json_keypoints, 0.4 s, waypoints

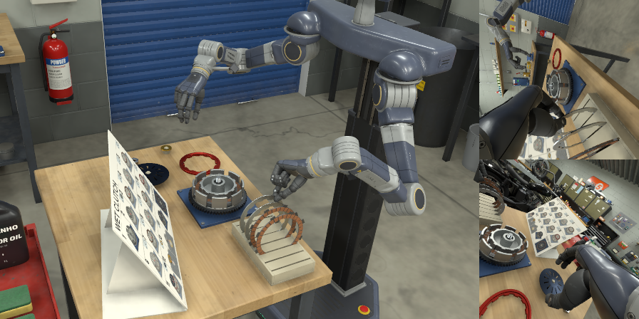R 512 -206 186, 26 17 -95, 79 52 31, 60, tips 15 10 125, 24 84 125, 6 84 126, -10 40 66, -22 39 59. L 477 209 129, 60 -7 -79, 11 99 0, 0, tips 15 -42 124, 16 -53 125, 6 -45 63, -10 -42 56, -22 -42 51. Base. Camera 1232 1084 950, -49 -69 -53, -83 55 5
{"right": {"points": [481.5, -226.1, 300.7, 480.7, -226.7, 174.3, 543.8, -184.9, 198.7], "thumb": [15.0, 9.6, 124.8], "index": [23.9, 84.4, 125.3], "middle": [6.2, 83.8, 125.6], "ring": [-9.6, 40.4, 66.1], "little": [-21.5, 39.4, 59.4]}, "left": {"points": [404.3, 217.5, 224.2, 477.8, 219.4, 128.8, 475.6, 199.5, 128.8], "thumb": [15.2, -42.0, 124.0], "index": [16.4, -53.0, 125.1], "middle": [6.3, -44.9, 62.8], "ring": [-10.4, -41.7, 56.3], "little": [-21.8, -41.6, 51.1]}, "base": [0.0, 0.0, 0.000]}

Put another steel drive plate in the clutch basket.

{"right": {"points": [481.4, -226.0, 300.8, 480.5, -226.7, 174.3, 543.8, -184.8, 198.8], "thumb": [15.1, 9.3, 124.8], "index": [23.8, 84.5, 125.3], "middle": [6.2, 83.9, 125.6], "ring": [-9.6, 40.6, 65.8], "little": [-21.4, 39.3, 59.4]}, "left": {"points": [402.2, 214.3, 254.6, 477.5, 217.3, 160.7, 475.1, 197.5, 160.2], "thumb": [18.1, -62.0, 115.1], "index": [20.8, -32.4, 115.4], "middle": [6.3, -45.0, 62.5], "ring": [-10.3, -43.7, 55.4], "little": [-21.4, -41.6, 50.9]}, "base": [0.1, 0.1, 0.000]}
